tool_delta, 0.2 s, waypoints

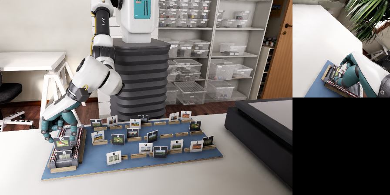R -246 344 484, 0 100 0, -98 0 -20, 27, tips 15 17 124, 15 75 125, 7 44 68, -10 40 61, -22 40 55. Base. Camera 460, 1 39 92, 100 -2 0

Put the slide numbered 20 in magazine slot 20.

R502498501500500500485t500504499i500496499m500500500r500500501l500500500
